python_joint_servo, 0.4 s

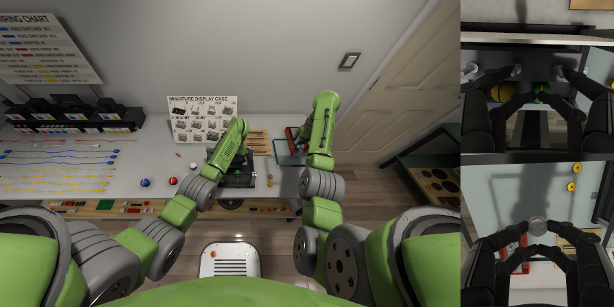R joints 17 12 65 34 56 -142 -51, 568 -347 222, 0 0 -100, 0 100 0, 20, tips 18 -17 145, 18 19 146, -18 5 141, -18 -4 141. L joints -26 20 40 37 138 120 -105, 555 -32 106, -1 1 -100, 0 -100 -1, 67, tips 18 42 146, 18 -42 146, -18 -8 140, -18 8 140. Torso joints 786. Base. Head 0 55. Camera 108 -2 821, 57 0 -82, 0 -100 0
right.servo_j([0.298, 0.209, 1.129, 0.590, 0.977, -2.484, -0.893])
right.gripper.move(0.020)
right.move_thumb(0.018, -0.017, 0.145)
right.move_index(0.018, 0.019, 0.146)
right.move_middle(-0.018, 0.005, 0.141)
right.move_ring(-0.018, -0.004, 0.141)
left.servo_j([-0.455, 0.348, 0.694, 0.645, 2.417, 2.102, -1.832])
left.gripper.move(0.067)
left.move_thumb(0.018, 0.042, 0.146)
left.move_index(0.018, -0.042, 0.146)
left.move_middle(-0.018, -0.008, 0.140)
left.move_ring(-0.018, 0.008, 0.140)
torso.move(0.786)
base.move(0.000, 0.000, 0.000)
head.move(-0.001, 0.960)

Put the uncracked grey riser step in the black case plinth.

right.servo_j([0.298, 0.209, 1.132, 0.587, 0.980, -2.488, -0.889])
right.gripper.move(0.005)
right.move_thumb(0.018, 0.017, 0.124)
right.move_index(0.019, -0.031, 0.109)
right.move_middle(-0.018, -0.028, 0.116)
right.move_ring(-0.018, 0.028, 0.116)
left.servo_j([-0.456, 0.353, 0.672, 0.644, 2.430, 2.079, -1.817])
left.gripper.move(0.052)
left.move_thumb(0.018, 0.020, 0.142)
left.move_index(0.018, -0.011, 0.140)
head.move(-0.003, 0.960)
